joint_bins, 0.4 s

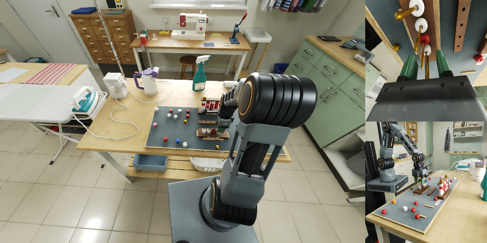R joints 19 16 122 0 42 -96, 414 -120 93, 0 0 -100, 97 -23 0, 43. Torso joints 510. Base. Camera 15 154 672, 63 -10 -77, -16 -99 0

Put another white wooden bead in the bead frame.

127 123 127 128 134 129 120 128 128 128 128
